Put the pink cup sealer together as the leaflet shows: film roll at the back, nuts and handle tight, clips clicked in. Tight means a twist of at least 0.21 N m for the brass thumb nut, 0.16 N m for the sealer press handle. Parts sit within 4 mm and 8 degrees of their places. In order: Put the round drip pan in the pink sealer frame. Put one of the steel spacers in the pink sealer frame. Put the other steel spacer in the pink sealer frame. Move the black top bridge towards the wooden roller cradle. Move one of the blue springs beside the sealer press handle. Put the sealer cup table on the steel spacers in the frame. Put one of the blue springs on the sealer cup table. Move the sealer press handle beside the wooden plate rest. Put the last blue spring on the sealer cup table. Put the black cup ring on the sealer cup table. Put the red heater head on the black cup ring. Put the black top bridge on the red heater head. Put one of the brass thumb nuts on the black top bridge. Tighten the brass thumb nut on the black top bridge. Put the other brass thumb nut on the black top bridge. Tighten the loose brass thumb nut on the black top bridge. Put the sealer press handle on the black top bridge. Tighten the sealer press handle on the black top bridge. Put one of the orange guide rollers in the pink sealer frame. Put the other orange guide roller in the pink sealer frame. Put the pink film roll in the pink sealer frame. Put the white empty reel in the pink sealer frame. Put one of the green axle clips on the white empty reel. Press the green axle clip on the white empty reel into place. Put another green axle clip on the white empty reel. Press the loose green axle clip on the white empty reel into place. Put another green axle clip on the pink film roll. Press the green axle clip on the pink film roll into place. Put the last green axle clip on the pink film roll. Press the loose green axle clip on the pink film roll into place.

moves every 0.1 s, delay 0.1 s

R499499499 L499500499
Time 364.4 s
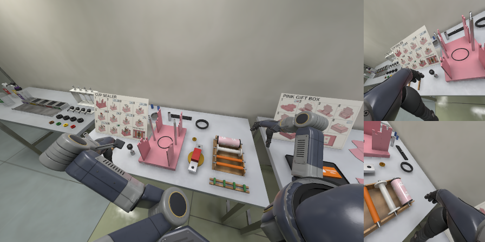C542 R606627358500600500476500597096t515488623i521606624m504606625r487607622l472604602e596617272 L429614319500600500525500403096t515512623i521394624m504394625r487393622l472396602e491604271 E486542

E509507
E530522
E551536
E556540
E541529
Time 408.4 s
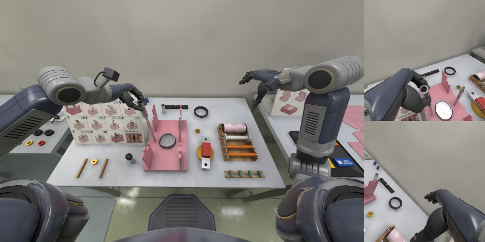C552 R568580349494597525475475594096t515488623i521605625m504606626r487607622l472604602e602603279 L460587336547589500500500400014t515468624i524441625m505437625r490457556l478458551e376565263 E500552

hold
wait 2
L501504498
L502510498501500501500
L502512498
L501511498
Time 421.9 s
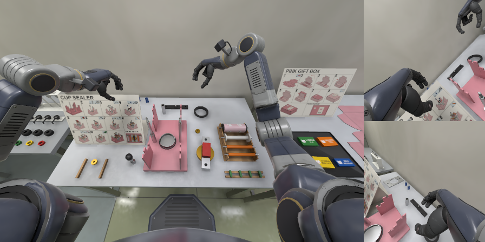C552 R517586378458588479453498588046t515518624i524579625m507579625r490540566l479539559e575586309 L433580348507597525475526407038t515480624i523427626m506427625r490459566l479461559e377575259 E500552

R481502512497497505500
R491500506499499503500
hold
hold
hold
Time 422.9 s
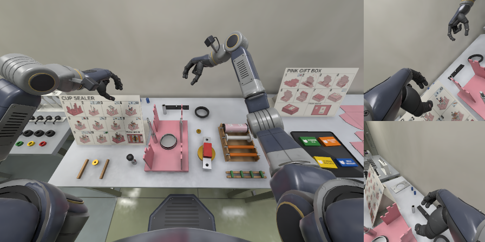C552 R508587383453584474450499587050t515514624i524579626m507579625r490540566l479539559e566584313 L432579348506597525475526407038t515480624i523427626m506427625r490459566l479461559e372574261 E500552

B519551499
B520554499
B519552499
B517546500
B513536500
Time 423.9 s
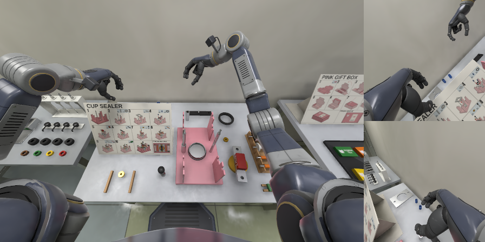C552 R510587383454585474450500587050t515514624i524579626m507579625r490540566l479539559e571584311 L433579348507597525475526407038t515480624i523427626m506427625r490459566l479461559e377574259 E500552

L496501500500500500500
hold
hold
hold
hold
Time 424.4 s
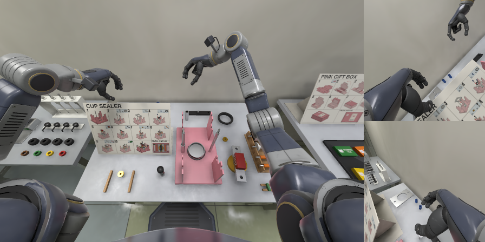C552 R509587383454585474450500587050t515514624i524579626m507579625r490540566l479539559e571584312 L433580348507597525475526407038t515480624i523427626m506427625r490459566l479461559e377574259 E500552

R501515498
R500531499
R501542500
R501546499
R501548499
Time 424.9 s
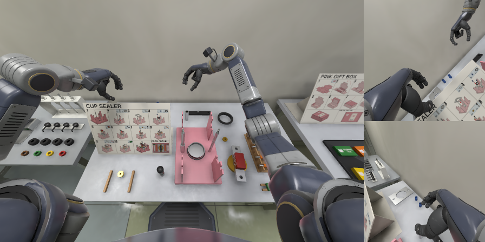C552 R509601383454585473450500587050t515514624i524579626m507579625r490540566l479539559e570593308 L433580348507597525475526407038t515480624i523427626m506427625r490459566l479461559e377574259 E500552

R501548499
R501548499
R501548499e498515491
R501545499
R501540499
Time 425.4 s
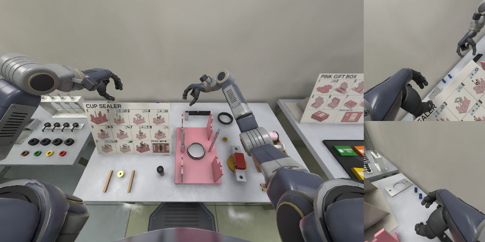C552 R509628383454585473450500587050t515514624i524579626m507579625r490540566l479539559e569603302 L433580348507597525475526407038t515480624i523427626m506427625r490459566l479461559e377574259 E500552

R501531499
R501521499
R501510498
hold
R501499499
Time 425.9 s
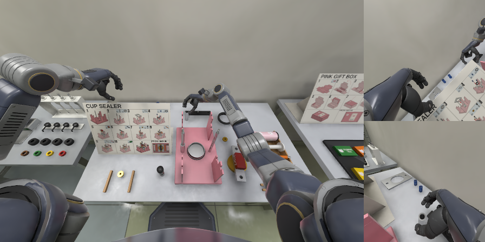C552 R509640383454585474450500587050t515514624i524579626m507579625r490540566l479539559e567606300 L433580348507597525475526407038t515480624i523427626m506427625r490459566l479461559e377574259 E500552

hold
R500501499t500504500i500495500m500495500
R499511499t500512500i500488500m500488500
R499522499i500487500m500488500
R499525499t500511500i500486500m500487500
R500521499t500510500m500488500
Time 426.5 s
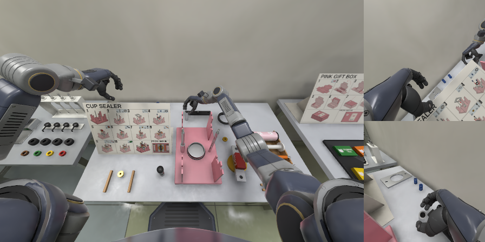C552 R509647383454585473450500587028t515525624i524567626m507568626r490540566l479539559e565607300 L433580348507597525475526407038t515480624i523427626m506427625r490459566l479461559e377574259 E500552

R500511499t500510500i500493500m500494500
R501503498500500499500t500502499i499496499m500498499
Rt501512496i498492497m499494496r500500498l500500498
Rt502521492i498488495m499489494r500500497
Rt502525490i498488495m499489494l501500497
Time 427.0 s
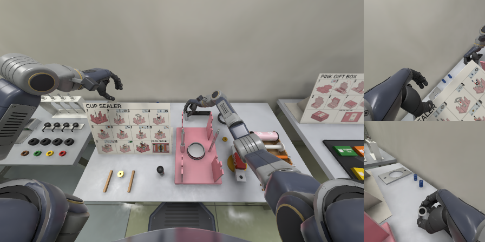C552 R509651383455585474450500587017t515529624i524560626m506561625r490540565l479540558e564607300 L433579348507597525475526407038t515480624i523427626m506427625r490459566l479461559e377574259 E500552

Rt502525490i498487495m500488495r500500497
Rt502525491r500500497l501501498
Rt501517495i498490497m500491497l500500498
Rr500500497l500500498
Rl500500498
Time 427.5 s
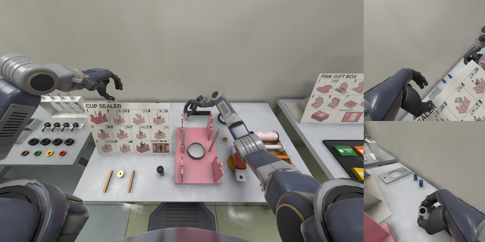C552 R509651383455585473450500587016t515529624i524560626m507561625r490540560l479540554e564607300 L433580348507597525475526407038t515480624i523427626m506427625r490459566l479461559e377574259 E500552

Rt502520493i498489496m499490496r500501497l500501498
Rt502523492i498488496m499489496l500501498
Rt502525491i497487495m499488495r500501498l500501498
Rt502522493i497488496m499489496r500501498e506494503
Rt502525491i497487495m499488495l500501499e512491505
R501500499r500502499e513490505
Rt502522493i498488496m500489496e511490505
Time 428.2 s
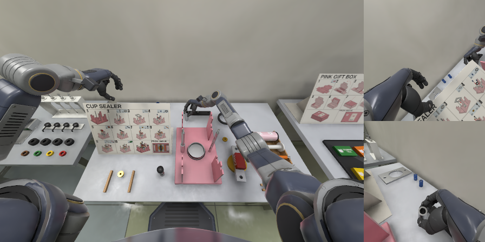C552 R509651383455585473450501587016t515530624i524560626m506561625r490541556l478542551e569604301 L433580348507597525475526407038t515480624i523427626m506427625r490459566l479461559e377574259 E500552

Rt502525491i498486495m500488495e510489505
Re510488505
Rm499488495e509488506
Ri497487495e508487506
Re507487506
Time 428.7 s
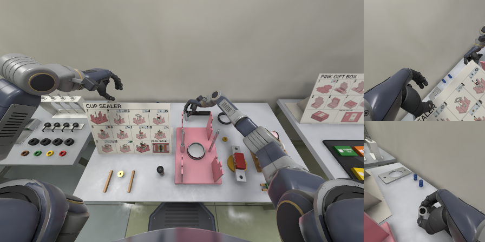C552 R509651383455585473450501587016t515530624i525559626m507561625r490543556l478542551e575598304 L433580348507597525475526407038t515480624i523427626m506427625r490459566l479461559e377574259 E500552

Re506487506
hold
hold
hold
R502484495
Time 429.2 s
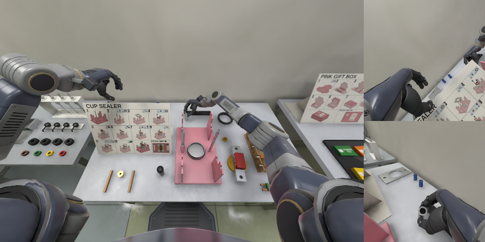C552 R509651383455585473450501587016t515530624i524560626m506561625r490543556l478542551e577594305 L433580348507597525475526407038t515480624i523427626m506427625r490459566l479461559e377574259 E500552

R504467490501501500500e524489496
R509458481501503500500t503522492i498488495m499489495e537486489
R514459470500504500500t504525491i497487495m499488495e542487482
R517461465500505500500e542487478
R517462464500505499500
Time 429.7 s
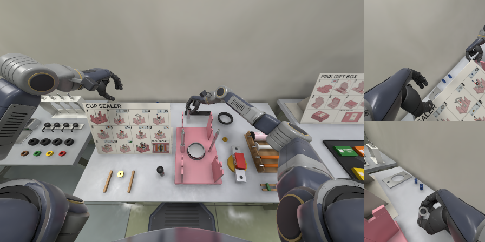C552 R513634374454586477455500589015t515530624i524559625m506561625r490543556l478542551e596588297 L433580348507597525475526407038t515480624i523427626m506427625r490459566l479461559e376574259 E500552

R517462464500505499500
R517462464500505499500
R517462464500505499500e528480476
R517462464500505499500e526479475
R517462464500505499500e523478475
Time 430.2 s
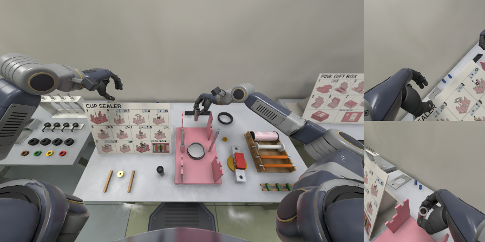C552 R523615354454587482464500593016t515530624i523560625m506561625r490543556l478542551e614578283 L433580348507597525475526407038t515480624i523427626m506427625r490459566l479461559e376574259 E500552

R517462465500505499500e521479474
R517462465500505499500e518480473
R517461465500505499500e516480472
R517461465500505499500e515480470
R517462465500505500500t502525491e512483469
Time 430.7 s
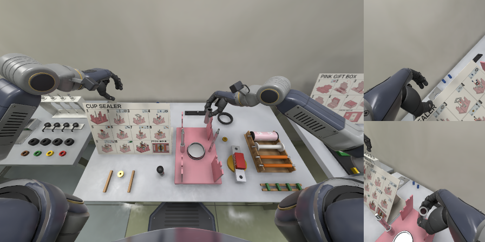C552 R532595335454588488475500597016t515530624i523560625m506560625r490543556l478542551e624567267 L433580348507597525475526407038t515480624i523427626m506427625r490459566l479461559e376574259 E500552

R516466466501505500500e509484468
R515474468501504499500
R510492479500503499500
R505508491
R502509498
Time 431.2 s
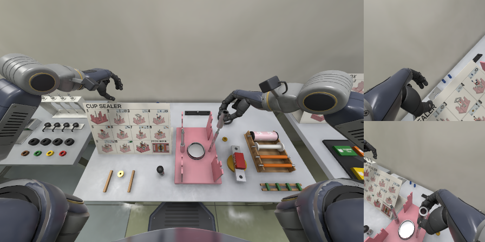C552 R539585321454589492483500599016t515530624i523560625m506561625r490543556l478542551e627564253 L433580348507597525475526407038t515480624i523427626m506427625r490459566l479461559e376574260 E500552

L500500500
hold
hold
hold
hold
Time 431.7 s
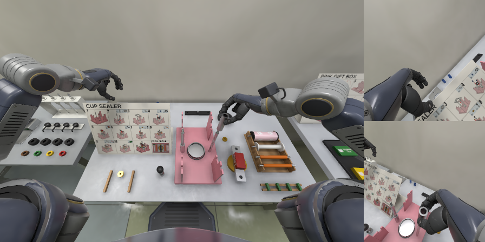C552 R539586321454588492483500598016t515530624i523560625m506561625r490543556l478542551e627565252 L433580348506597525475526407038t515480624i523427626m506427625r490459566l479461559e376574260 E500552

R499499500
Rt501525491
hold
hold
R501504500501500500500
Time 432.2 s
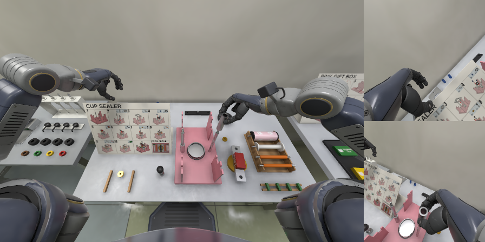C552 R539586321454588492483500598015t514530624i523560625m506561626r490543556l478542551e627565253 L433580348506597525475526407038t515480624i523427626m506427625r490459566l479461559e376574259 E500552

R501509501502500499500
R500511500
R500511499
R500511498e499505498
R500509499e500504498
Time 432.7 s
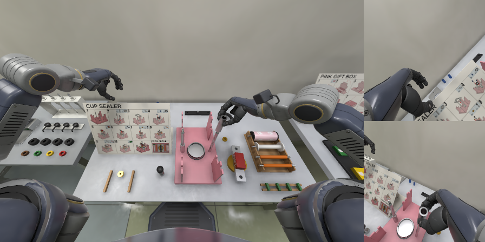C552 R539592321455589493482499598015t514530624i523560625m506561626r490543556l478542551e627568251 L433580348506597525475526407038t515480624i523427626m506427625r490459566l479461559e376574260 E500552

R500505499e501502498
hold
hold
hold
R500501499
R500503499
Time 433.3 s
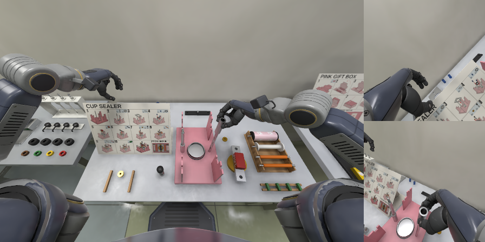C552 R539594321455589493483499598015t514530624i523560625m506561626r490543556l478542551e627569251 L433580348506597525475526407038t515480624i523427626m506427625r490459566l479461559e376574260 E500552

R500504499500500499500
R501505499
R500505499
R500503499
hold
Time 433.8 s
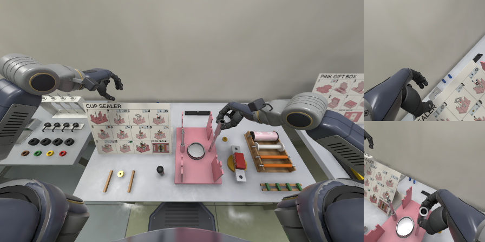C552 R539597322456589493483499598015t514530624i523560625m506561626r490543556l478542551e627570251 L433580348506597525475526407038t515480624i523427626m506427625r490459566l479461559e376574260 E500552

hold
R500502499
R500514499
R500528499e498515494
R501536499e496518492
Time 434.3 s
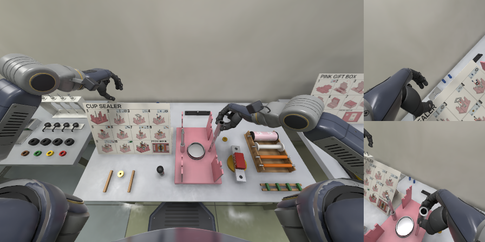C552 R539602322456589493483499598015t514530624i523560625m506561626r490543556l478542551e626574250 L433580348506597525475526407038t515480624i523427626m506427625r490459566l479461559e376575260 E500552

R501539499
R500539499
R500540499
R501540499
R500539499e493517493
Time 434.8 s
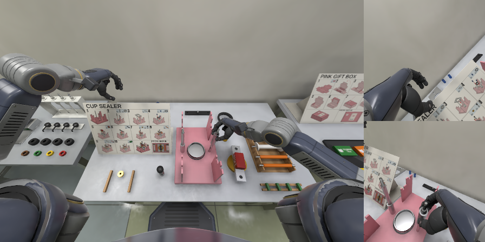C552 R539624322455589493482499598015t514530624i523560625m506561626r490543556l478542551e623587244 L433580348506597525475526407038t515480624i523427626m506427625r490459566l479461559e376574260 E500552

R500538499
R501536499
R501528499t504525491m500488494
R500519499
R500509499
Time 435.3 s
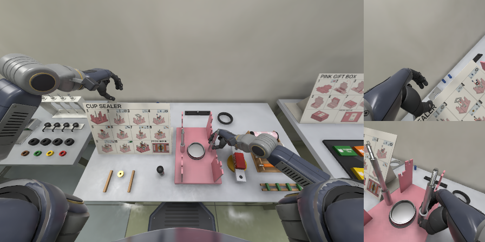C552 R539642322456589493482499598016t514530624i523560625m506561625r490543556l478542551e619594241 L433580348506597525475526407038t515480624i523427626m506427625r490459566l479461559e376574260 E500552

hold
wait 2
R500500499t501513497i499493498m500494498
Rt499500500i500499500m500499500
R499499499t500499500i500501500m500501500
Rt500498500i500503500m500503500
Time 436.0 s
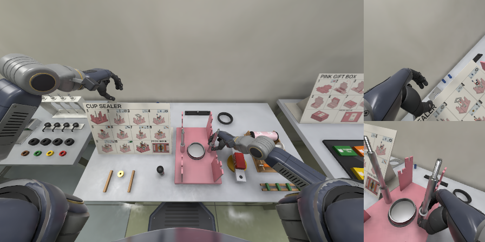C552 R539644322456589493483499598018t515528624i523560626m506561626r490543556l478542551e619594241 L433580348506597525475526407038t515480624i523427626m506427625r490459566l479461559e376575260 E500552

Rt500497500i500504500m500504500
Rt500493500i500510500m500509500r500499502l500499501
R500500499501500501500t500492500i500511500m500510500r500497503l501498505
Rt500495500r500498506l500499503
R501499499500500500500i500503500r500499504l501499505
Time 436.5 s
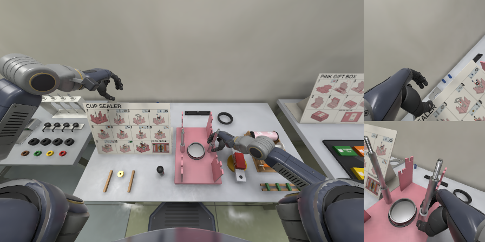C552 R539644321455589494483498598036t514521624i523572626m506572626r490540558l478540554e619594240 L433580348506597525475526407038t515480624i523427626m506427625r490459566l479461559e376574260 E500552

Rr500500503l501499504
Rt501501500r500500502
Rr500500502l500499502
R500500499r500500502l500500502e494510495
Rr500500502e486522489
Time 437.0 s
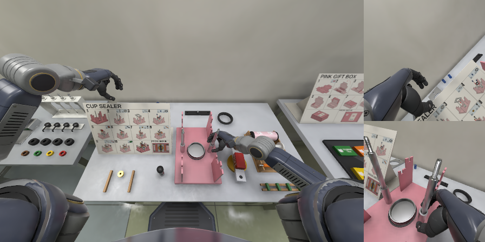C552 R539644321455589493482499598038t515520624i523573626m506574626r490540564l479539559e618596239 L433580348506597525475526407038t515480624i523427626m506427625r490459566l479461559e376574260 E500552

Rr500500502e481528486
Re479527487
Re478526489
Re482520492
hold
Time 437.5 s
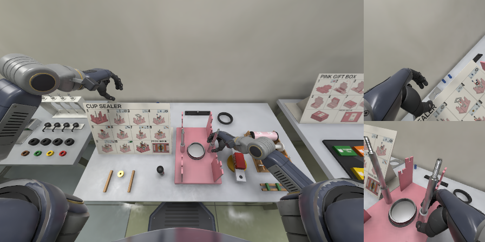C552 R539644322455589494483498598038t515521624i523573626m506574626r490540566l479539560e608609233 L433580348506597525475526407038t515480624i523427626m506427625r490459566l479461559e376574260 E500552

hold
hold
R507486501
R514471504501500499500
R517463508503499496500
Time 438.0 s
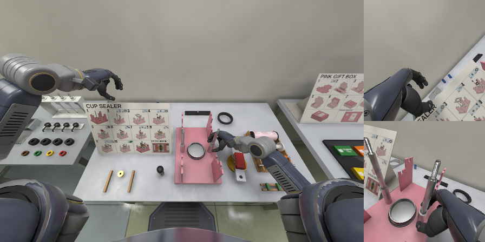C552 R541640322455589494483498598038t515521624i523573626m506574626r490540566l479539560e610607234 L433580348507597525475526407038t515480624i523427626m506427625r490459566l479461559e376574260 E500552

R518460513505499494500
R518458516506499493500
R517457517507500492500
R516457517507500492500
R517458517507499492500e515471523
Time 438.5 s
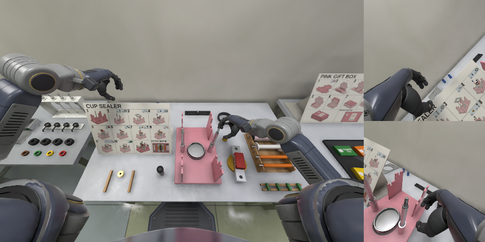C552 R551617331467594503481490598038t515521624i523573626m506574626r490540566l479539560e618597245 L433580348506597525475526407038t515480624i523427626m506427625r490459566l479461559e376574260 E500552

R517459518507499491500e515469521
R517459518508500491500e512470519
R517458518508500492500e509472517
R517458517507499492500e507472516
R516461516507499492500e506473513
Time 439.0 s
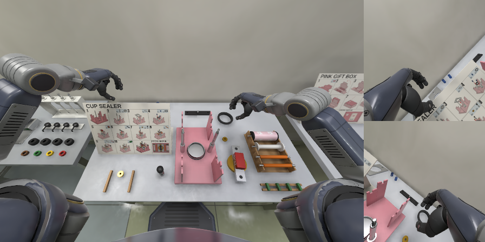C552 R561595342483597516477480595038t515521624i523573626m506574626r490540566l479539560e624580255 L433580348506597525475526407038t515480624i523427626m506427625r490459566l479461559e376574260 E500552

R514466514506500493500
R511473511505500495500
R508481507504500496500
R505490503502500498500
hold
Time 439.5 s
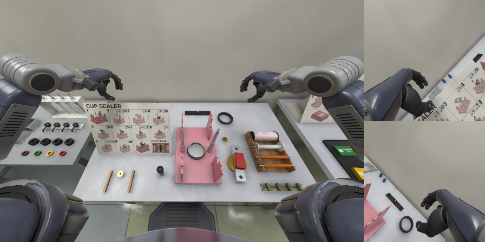C552 R568580348493597525474474593038t515521624i523573626m506574626r490540566l479539560e625572259 L433580348506597525475526407038t515480624i523427626m506427625r490459566l479461559e376574259 E500552

hold
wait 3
Lt500503501i500495501m500498501r500501501
Lt500513502i500485502m499490502r500503512l501501504
Lt500524500i499476500m499478501r499492538l501499526
Lt500527498i498477498m498474500r495460553l497476546
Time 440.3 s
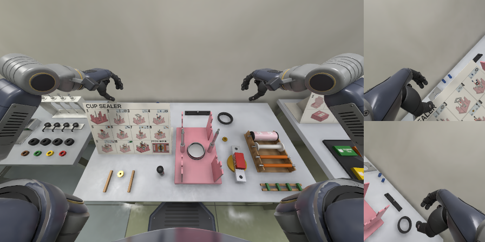C552 R568580348493597525474474593038t515521624i523573626m506574626r490540566l479539560e625572259 L433580348506597525475526407055t515488626i523416628m506421627r490462574l479462562e376574260 E500552

Lt500520497i498483497m498477498r498435541l491443540
Lr499450518l492438516
Lr501474501l497462498
Lr500488498l500485494
L502500500500499500500t500496501i500504500m500504500r500499498l501503501
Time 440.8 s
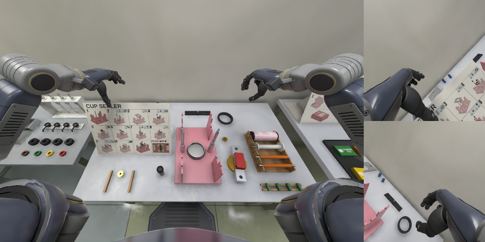C552 R568580348493597525474474593038t515521624i523573626m506574626r490540566l479539560e625572259 L433580348506597525475526407096t515512623i521396625m504394625r488401623l472401605e376574260 E500552

L510502508497496501500t500488501i500511500m500512500r500508499l501509504
L521505517493493501500t500486501i500510500m500512500l500508504
R500500500 L528507524490491501500t500487500i500507499m500512500r500511500l500507503
L531509528489489502500t500489500i500508499m500512500r500510500
L529508527490489502500t500494500i500503500m500503500r500506500e524477548
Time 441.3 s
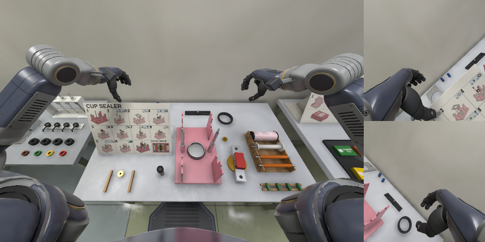C552 R568580349493597525474474593038t515521624i523573626m506574626r490540566l479539560e625572259 L442583356503599514486514402073t515496624i521409626m504408625r488410622l472410609e383565279 E500552

L525507523492491501500t500496500m500502500l500502500e525481539
L519505517494493501500t500496500i500502500m500501500r500501500l500502500
L513503511496495501500t501487500i500508500m500505500
L506502505498497500500t500498500i500501500m500501500
Lt500503500i500501500m500502500r500501500
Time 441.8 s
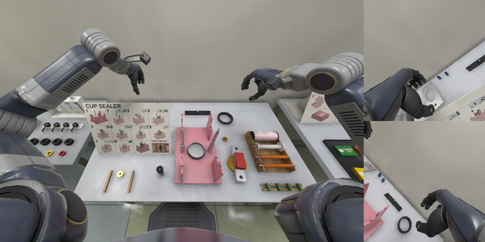C552 R567579348493597525474474593038t515521624i523573626m506574626r490540566l479539560e625571259 L452586366500600501500501400054t515485624i521417626m504415625r488414622l472413609e392558293 E500552

Li500499500
hold
hold
B502495500
B506485500
